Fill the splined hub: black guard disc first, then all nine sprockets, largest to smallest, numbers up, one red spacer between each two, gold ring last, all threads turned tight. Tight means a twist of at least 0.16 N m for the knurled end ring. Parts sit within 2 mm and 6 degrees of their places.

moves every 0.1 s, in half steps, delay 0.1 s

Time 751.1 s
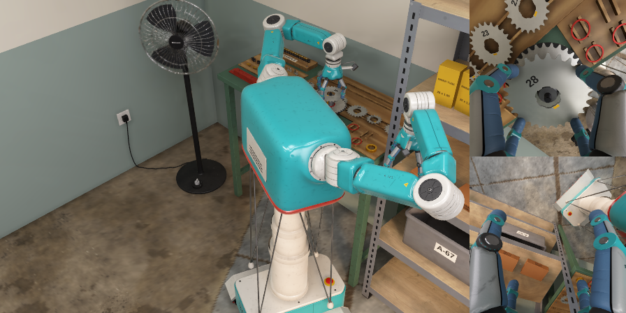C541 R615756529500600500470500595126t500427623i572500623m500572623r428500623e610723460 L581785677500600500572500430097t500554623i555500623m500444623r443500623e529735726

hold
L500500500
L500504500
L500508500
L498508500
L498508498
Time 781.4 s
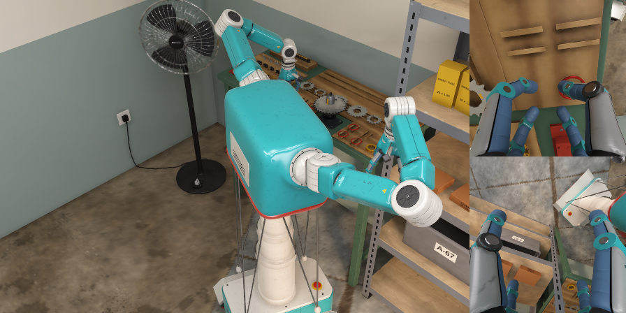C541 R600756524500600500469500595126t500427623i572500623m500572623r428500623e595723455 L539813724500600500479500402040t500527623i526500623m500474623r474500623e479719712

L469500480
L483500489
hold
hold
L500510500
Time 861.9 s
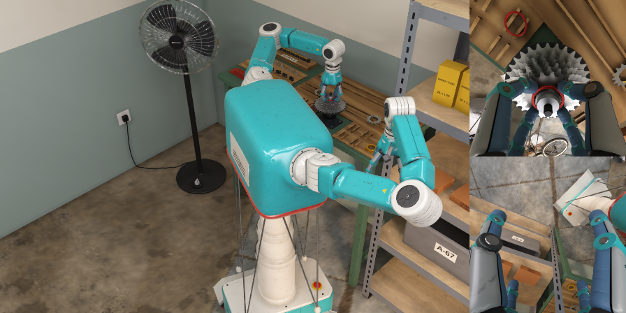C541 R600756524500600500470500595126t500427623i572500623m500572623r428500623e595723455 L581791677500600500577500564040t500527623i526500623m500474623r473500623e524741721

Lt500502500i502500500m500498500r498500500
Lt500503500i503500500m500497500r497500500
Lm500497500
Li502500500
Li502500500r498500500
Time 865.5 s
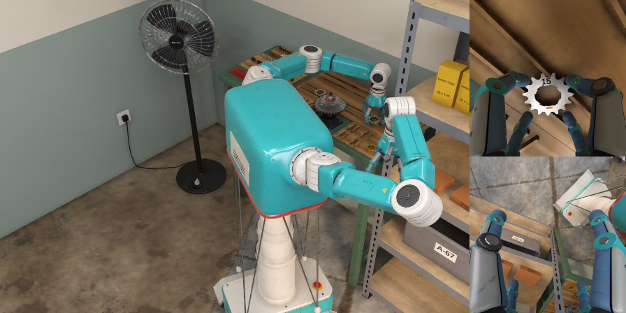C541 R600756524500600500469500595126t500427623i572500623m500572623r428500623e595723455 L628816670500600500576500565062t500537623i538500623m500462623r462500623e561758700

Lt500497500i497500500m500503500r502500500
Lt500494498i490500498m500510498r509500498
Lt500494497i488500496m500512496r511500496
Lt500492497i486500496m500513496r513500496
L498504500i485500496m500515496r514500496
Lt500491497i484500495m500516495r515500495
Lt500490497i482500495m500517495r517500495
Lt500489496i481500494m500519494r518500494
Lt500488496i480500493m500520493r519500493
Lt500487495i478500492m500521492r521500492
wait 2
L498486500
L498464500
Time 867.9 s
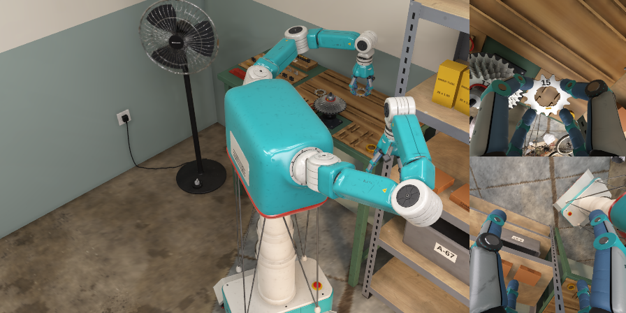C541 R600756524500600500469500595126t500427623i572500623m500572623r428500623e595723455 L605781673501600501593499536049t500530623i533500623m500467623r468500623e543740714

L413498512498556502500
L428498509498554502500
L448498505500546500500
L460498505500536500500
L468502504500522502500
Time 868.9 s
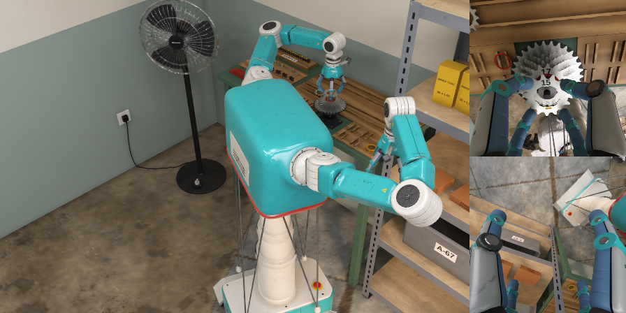C541 R600756524500600500469500595126t500427623i572500623m500572623r428500623e595723455 L581784676500600500598500483049t500530623i533500623m500467623r468500623e524739721

hold
L498498500
L500504500
L500508500500500498500
L500510500
L500508500
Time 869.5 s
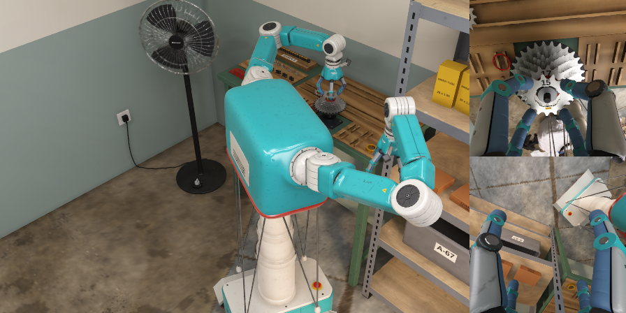C541 R600756524500600500469500595126t500427623i572500623m500572623r428500623e595723455 L581786677500600500599500483049t500530623i533500623m500467623r468500623e524740721

L500508500
L498508500
L498510500
L498510500
L500508500
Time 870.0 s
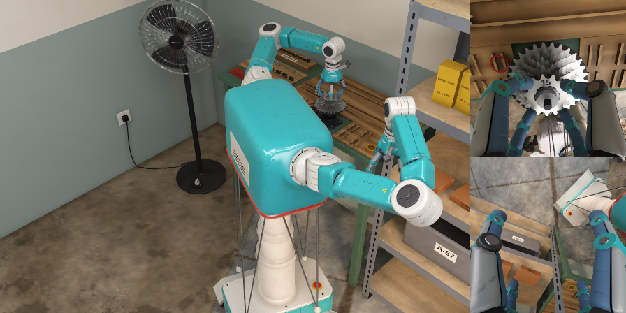C541 R600756524500600500469500595126t500427623i572500623m500572623r428500623e595723455 L581789677500600500599499483049t500530623i533500623m500467623r468500623e524741721

L500504500
hold
L498500500
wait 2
Lt500490497i483500495m500517495r516500495
Lt500499499i494500498m500506498r505500498
Lt500507500i504500500m500496500r495500500
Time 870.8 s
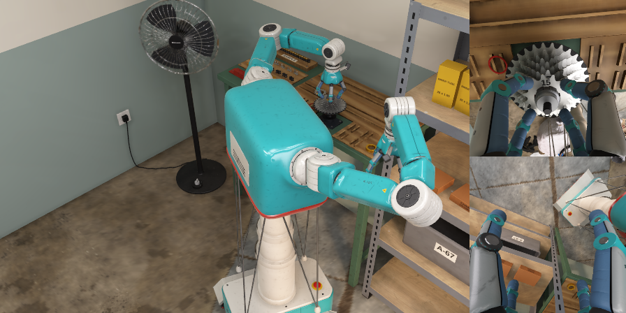C541 R600756524500600500470500595126t500427623i572500623m500572623r428500623e595723455 L581790677501600500599499483049t500530623i533500623m500467623r468500623e524742721

Lt500509500i506500500m500493500r493500500
Lt500509501i507500500m500492500r492500501
Lt500504500i507500500m500493500
Lt500501500i502500500m500497500r498500500
Lt500498500i497500500m500502500r503500500
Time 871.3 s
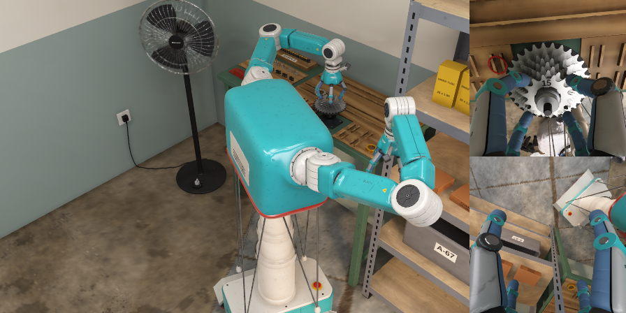C541 R600756524500600500470500595126t500427623i572500623m500572623r428500623e595723455 L581791677500600500599500483065t500539623i540500623m500460623r461500624e524742721

L500482498t500495500i495500500m500505500r505500499
L498464500500502500500i495500500r505500500
L485456523500512500500t500495500i495500500m500505500r505500500
L471460552500522500500t500496500i495500500m500505500r505500500
L459472577500530500500m500505500
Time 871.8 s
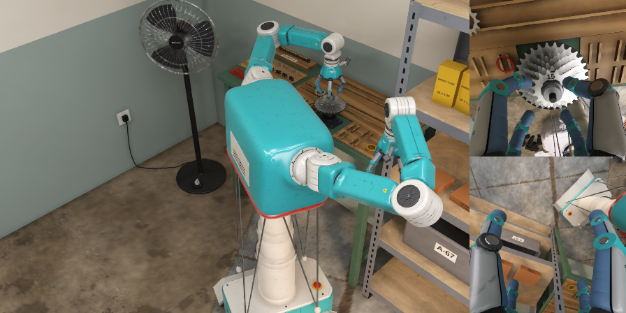C541 R601756524500600500469500595126t500427623i572500623m500572623r428500623e595723455 L580784680500600500597500477055t500534623i534500623m500465623r466500623e522739721

L452488589500536500500t500497499i494500499m500506499r506500499
L450504592500540500500t500499500i499500500m500501500r501500500
L454518585502544500500t500497500i495500499m500505499r505500499
L466548562502544500500t500500501i501500501m500499501r499500501
L482582535500542502500
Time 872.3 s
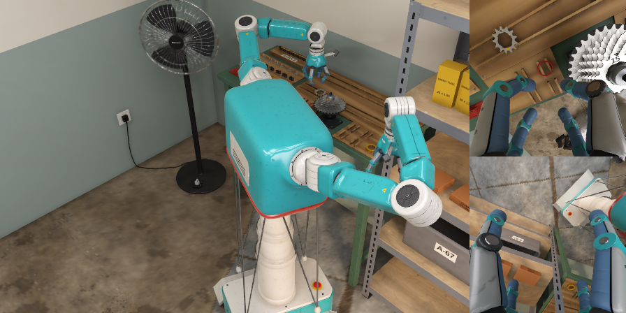C541 R600756524500600500469500595126t500427623i572500623m500572623r428500623e595723455 L568785702501600500584499445046t500530623i529500623m500471623r471500623e499732721

L493598515500538502500
L496594506500532500500i501500500m500499500r499500500
L498574500502522498500e506522506
L498552498502512498500e508516503
L500526498500506500500e506508502
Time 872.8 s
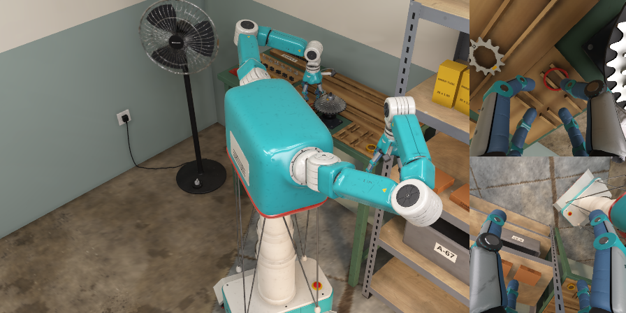C541 R600756524500600500469500595126t500427623i572500623m500572623r428500623e595722455 L566809706501600500565500424048t500530623i531500623m500469623r470500623e498737722

L500508500
L500498500
hold
hold
L502504496
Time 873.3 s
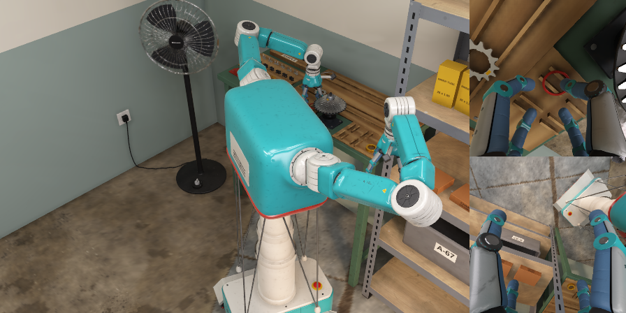C541 R600756524500600500470500595126t500427623i572500623m500572623r428500623e595723455 L566810705500600500564500423048t500531623i531500623m500469623r470500623e498738722

L503514492
L503522490
L505522488
L505520490
L503516492
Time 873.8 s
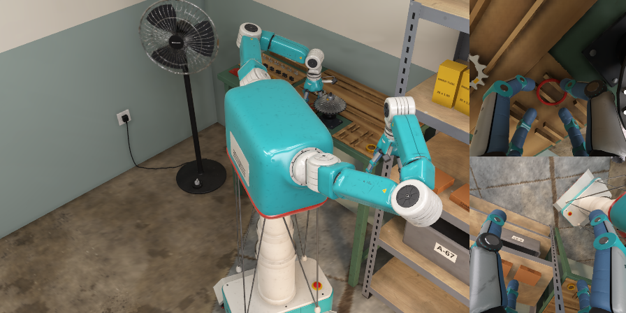C541 R600756524500600500469500595126t500427623i572500623m500572623r428500623e595723455 L568815703500600500564500423048t500531623i531500623m500469623r470500623e500741723

L500510496
hold
hold
Lt500497500i497500500m500503500r503500500
Lt500489500i489500500m500511500r511500500
Lt500496499i495500499m500505499r505500499
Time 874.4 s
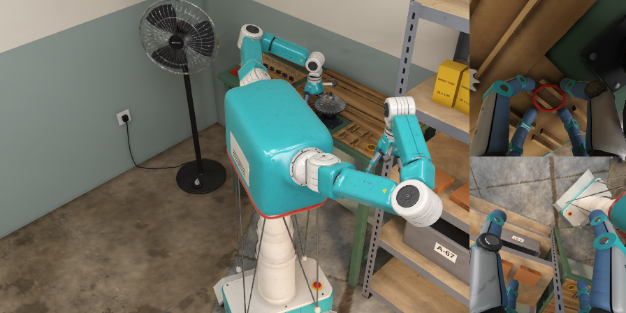C541 R600756524500600500469500595126t500427623i572500623m500572623r428500623e595723455 L568817702500600500564500423047t500530623i530500623m500469623r470500623e501742723

Lt500498500i498500500m500502500r502500500
Lt500496498i495500498m500506498r505500498
L500498500i494500498r506500498
hold
Lm500506498
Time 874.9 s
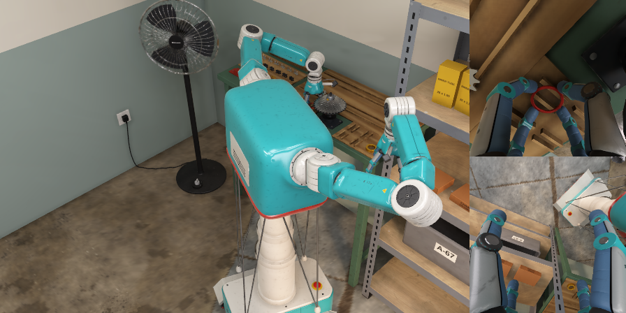C541 R600756524500600500470500595126t500427623i572500623m500572623r428500623e595723455 L568817702500600500564500423039t500525623i527500623m500473624r474500623e502743723

hold
hold
L494480506
L491460513
L491436515
L493416511
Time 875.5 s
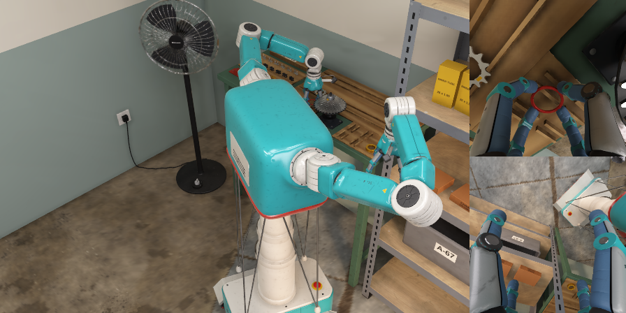C541 R600756524500600500470500595126t500427623i572500623m500572623r428500623e595723455 L567810705500600500564500423039t500525623i527500623m500473623r474500623e499738723

L496400506
L500392498
L507396482
L518410463
L534446436
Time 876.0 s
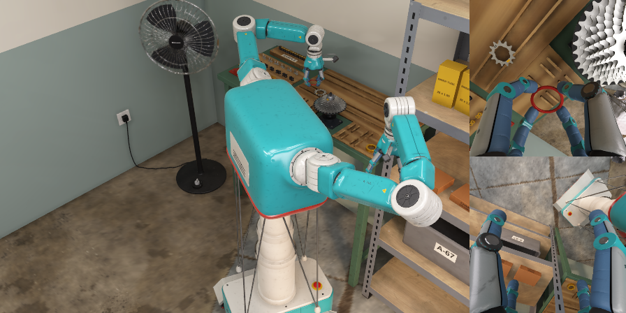C541 R600756524500600500470500595126t500427623i572500623m500572623r428500623e595723455 L568784702500600500564500423039t500525623i527500623m500473623r474500623e498731721

L545480417
L543496417e580524505
L535498429
L524498446
L517500461
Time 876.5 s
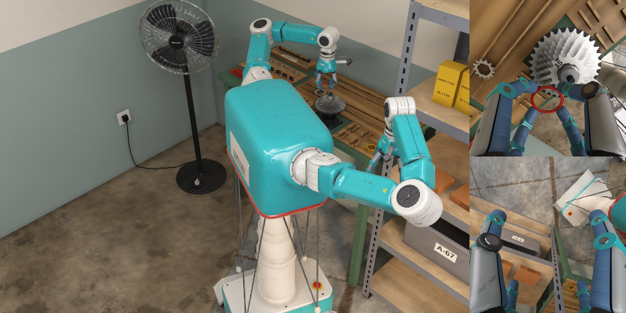C541 R600756524500600500469500595126t500427623i572500623m500572623r428500623e595723455 L578782683500600500564500423039t500525623i527500623m500473623r474500623e518737722

L514502469
L512502475
L509510481
L505518490
L502522494
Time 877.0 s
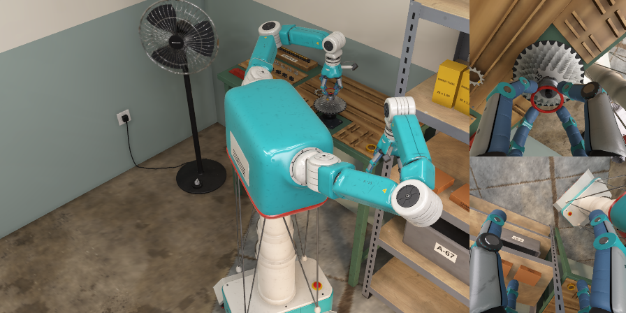C541 R600756524500600500469500595126t500427623i572500623m500572623r428500623e595723455 L581784677500600500564500423039t500525623i527500623m500473623r474500623e524739721

L500520498
L498512500
hold
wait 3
L500500500
L500504500
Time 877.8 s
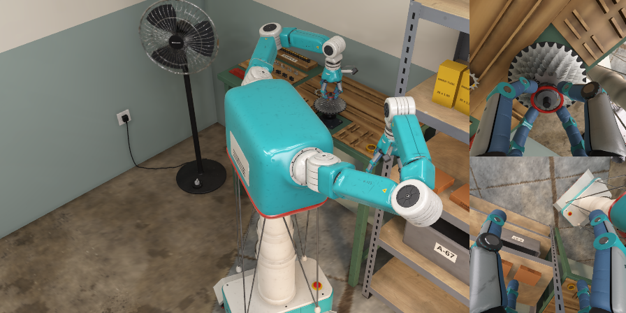C541 R600756524500600500470500595126t500427623i572500623m500572623r428500623e595723455 L581788677500600500564500423039t500525623i527500623m500473623r474500623e524741721

L498508500
L498508500
L498508500
L500504498
hold
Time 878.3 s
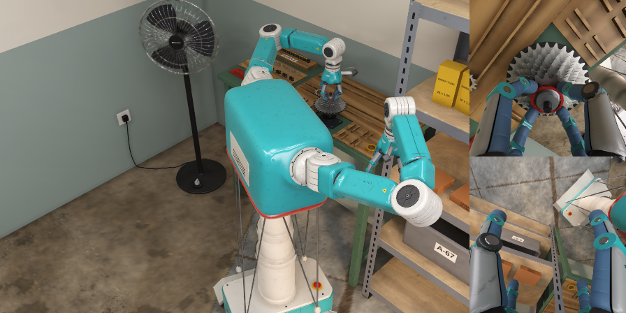C541 R600756524500600500470500595126t500427623i572500623m500572623r428500623e595723455 L581790677500600500564500423039t500525623i527500623m500473623r474500623e524742721

hold
L500498500
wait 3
Lt500497499i495499498r504499498
Lt500499499i498499499m500503499r502499499
Lt500501500i501500500m500499500r499500500
Lt500502500i502500500m500498500r498500500
Lt500503500i503500500m500497500r497500500
Lt500504500i504500500m500496500r496500500
Li504500500m500495500r496500500
